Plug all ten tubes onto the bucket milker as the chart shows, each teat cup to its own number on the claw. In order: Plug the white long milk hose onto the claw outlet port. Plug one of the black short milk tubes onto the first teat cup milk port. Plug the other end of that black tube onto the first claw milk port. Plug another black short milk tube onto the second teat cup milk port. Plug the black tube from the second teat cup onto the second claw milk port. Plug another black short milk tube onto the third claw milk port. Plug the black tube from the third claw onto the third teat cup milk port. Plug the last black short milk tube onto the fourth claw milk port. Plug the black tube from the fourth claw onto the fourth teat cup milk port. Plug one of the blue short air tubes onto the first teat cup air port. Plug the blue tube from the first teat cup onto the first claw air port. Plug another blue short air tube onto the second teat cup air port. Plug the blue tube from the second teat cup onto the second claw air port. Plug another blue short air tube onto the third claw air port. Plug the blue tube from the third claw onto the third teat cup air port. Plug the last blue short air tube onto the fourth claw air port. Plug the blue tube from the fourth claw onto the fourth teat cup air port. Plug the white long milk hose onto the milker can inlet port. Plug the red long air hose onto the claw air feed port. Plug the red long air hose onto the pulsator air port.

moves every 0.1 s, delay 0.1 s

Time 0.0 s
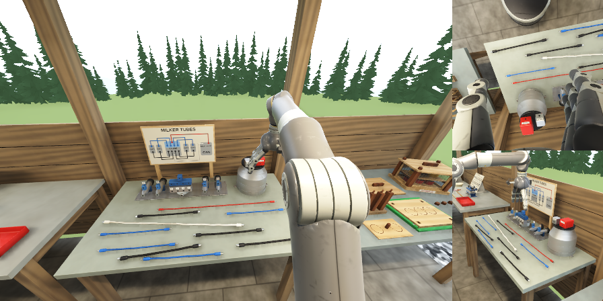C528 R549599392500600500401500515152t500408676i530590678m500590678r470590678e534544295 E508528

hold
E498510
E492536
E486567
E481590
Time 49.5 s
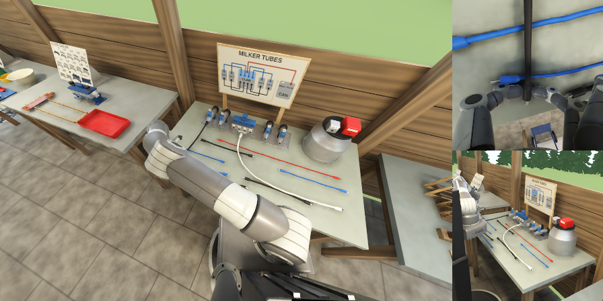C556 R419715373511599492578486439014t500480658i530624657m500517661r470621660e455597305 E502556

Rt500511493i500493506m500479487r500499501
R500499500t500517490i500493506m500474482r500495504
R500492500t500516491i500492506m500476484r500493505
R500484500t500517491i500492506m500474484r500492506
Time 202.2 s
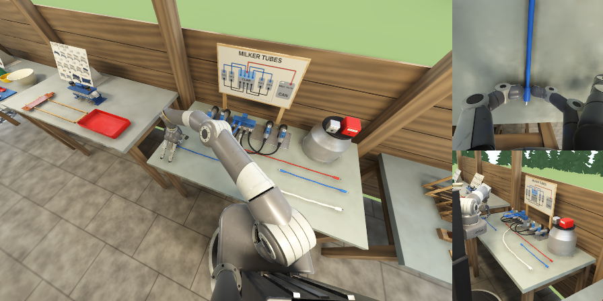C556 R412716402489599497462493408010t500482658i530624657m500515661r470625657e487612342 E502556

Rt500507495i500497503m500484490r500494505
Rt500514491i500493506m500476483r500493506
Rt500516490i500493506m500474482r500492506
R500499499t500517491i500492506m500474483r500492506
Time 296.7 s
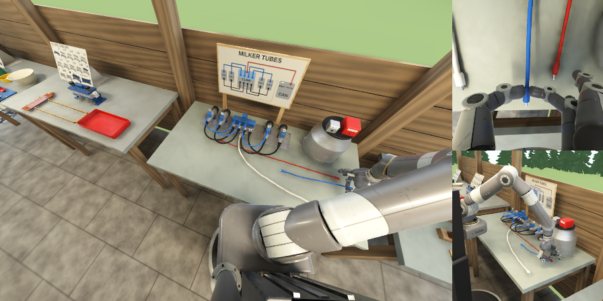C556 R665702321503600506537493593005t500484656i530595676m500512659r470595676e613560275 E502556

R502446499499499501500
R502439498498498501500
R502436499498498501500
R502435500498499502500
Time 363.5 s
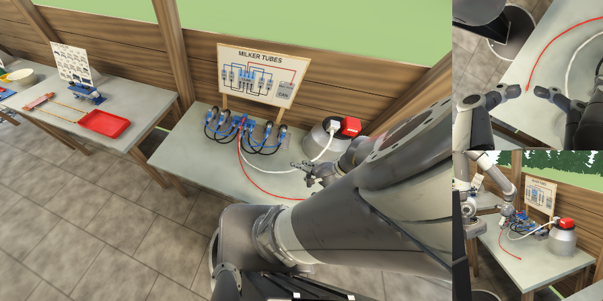C556 R589657298489599499484500599022t500476658i530624657m500521660r470624657e537522256 E502556

R539541479502512497500
R534550500501509495500
R525550517501504494500
R518547525501501493500e546518534
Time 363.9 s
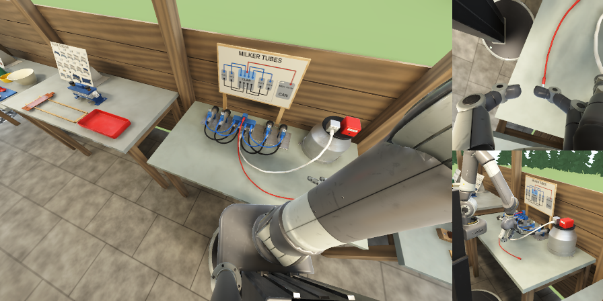C556 R604673288490599504502496600022t500476658i530624657m500521660r470624657e555524270 E502556

R514542528502500492500
R513539528503500494500
R512538528502499496500
R511535526
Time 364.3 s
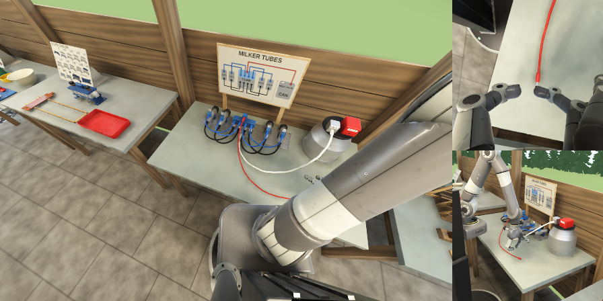C556 R610690298497600505504495600022t500476658i530624657m500521660r470624657e575533283 E502556

R508528522
R505518514
R502508507
R501502503501500499500
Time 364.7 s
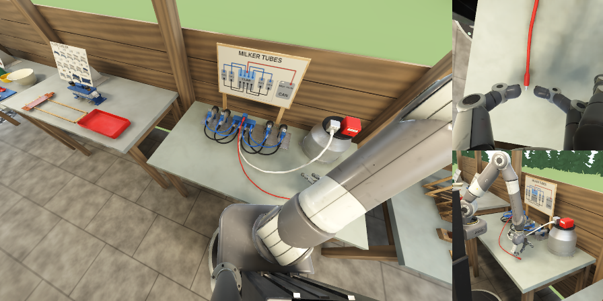C556 R614705308499600506503494600022t500476658i530624657m500521660r470624657e586542291 E502556

hold
hold
R497507501498501498500
R493514501496502496500
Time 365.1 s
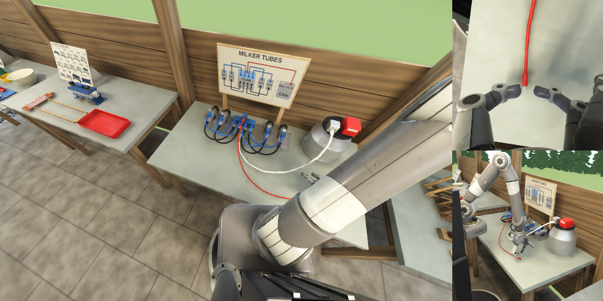C556 R614705309500600507503493600022t500476658i530624657m500521660r470624657e586542291 E502556

R493518503496501497500
R496518504498501498500
R500514508
R501509513
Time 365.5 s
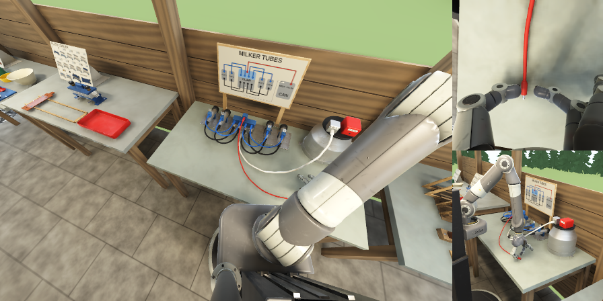C556 R612712310504600502505498600022t500476658i530624657m500521660r470624657e588547300 E502556

R500507514
R499508512
R500506507
hold
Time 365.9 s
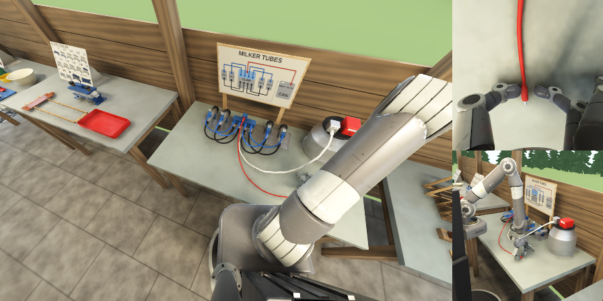C556 R613716315505600502506498600022t500476658i530624657m500521660r470624657e589551305 E502556

hold
R500501500
R500501500500499500500m500501501
R500501499500496500500
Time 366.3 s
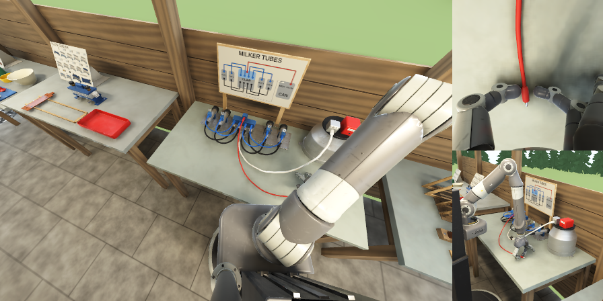C556 R613716316505600502505498600021t500476657i530624657m500521660r470624657e588551305 E502556

R500501498500493500500t500500501
R500501497500491500500m500502500
R500501497500492500500
R499501498500495500500
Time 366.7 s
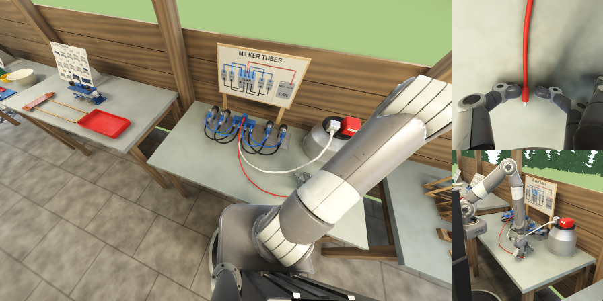C556 R613716315505600502495498600022t500477657i530624657m500522660r470624657e589551304 E502556

Rm500500501
R500501499t500498502
Rt500503501m500497501
Rt500504500m500495500
Rt500504500m500495500
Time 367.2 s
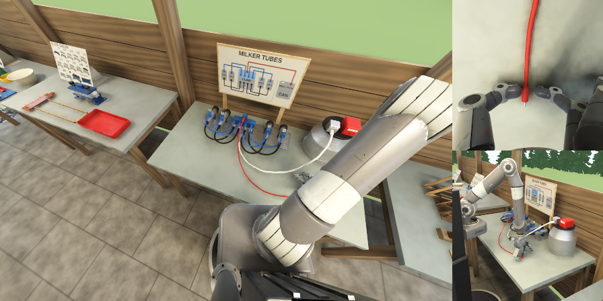C556 R613716315505600502492498600022t500477657i530624657m500522660r470624657e589551304 E502556

Rt500503500m500495500
Rt500503500m500495500
Rm500495500
Rt500498500m500499500
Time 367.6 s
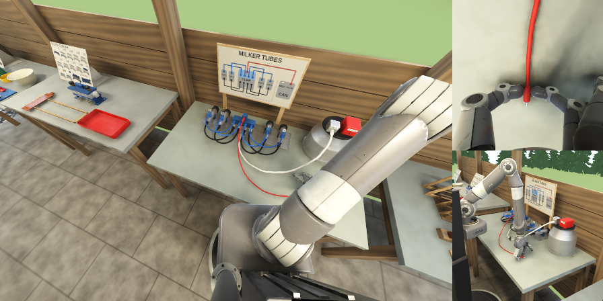C556 R613716315505600502492499600011t500481657i530624657m500516660r470624657e590551304 E502556

Rt500505497i500497503m500490494r500498503
Rt500511493i500494505m500481487r500495504
Rt500517490i500493506m500475482r500493506
R500499500i500492506m500476484r500492506
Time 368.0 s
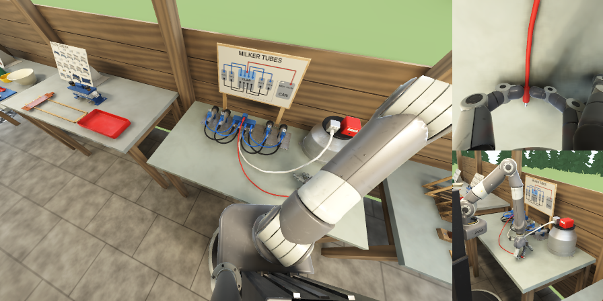C556 R612716315505600502492499600007t500482656i530622659m500512658r470622659e590551304 E502556

R500493499t500516491i500492506m500475484r500492506
R500485499i500492506r500492506
R499478500t500516491i500492505r500492505
R499476501i500492505r500492505
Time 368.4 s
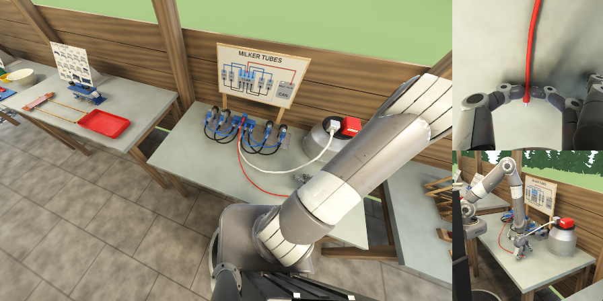C556 R612713315505600502492498600005t500483656i530614666m500512658r470613666e587548302 E502556

R500485500i500492505r500492505
Ri500492505r500492505
R500500500i500492505r500492504
R500500500i500492504r500493503
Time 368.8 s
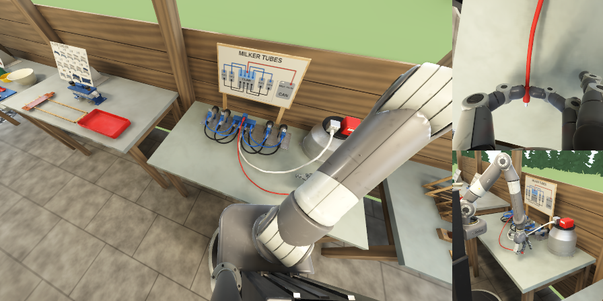C556 R612707315505600502492498600005t500484656i530604672m500512659r470603672e581543301 E502556

hold
Rr500497502
Ri500498501r500498501
R500500499
hold
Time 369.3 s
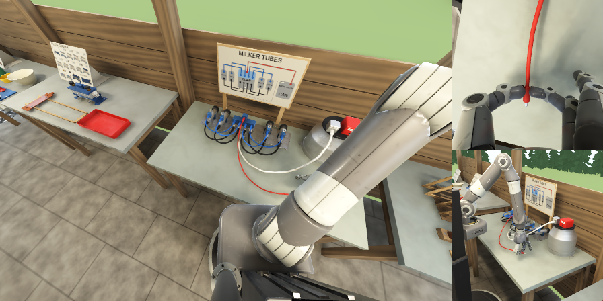C556 R612707315505600502492498600005t500484656i530596676m500512659r470595676e581544301 E502556

hold
hold
R508498493500499501500
R517493484499497502500
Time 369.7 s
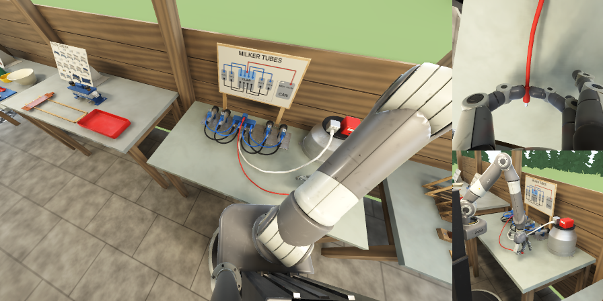C556 R613707314504600502492498600005t500484656i530595676m500512659r470594676e581543301 E502556

R527484476499494503500e505493482
R533474472499490504500e502489475
R533458476500487504500e492483469
R529444483501484505500e482478468
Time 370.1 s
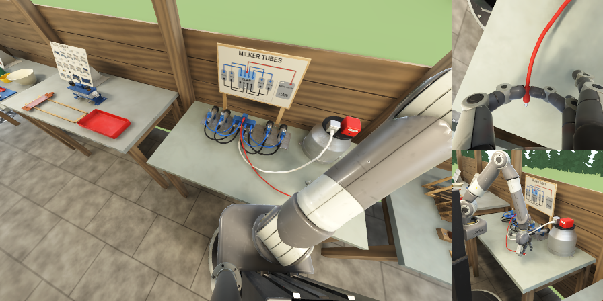C556 R624698303499600501480499598005t500484656i530595676m500512659r470594676e583541292 E502556

R522436491502482505500
R518434498502482505500
R517434504503481505500
R517435510504479507500
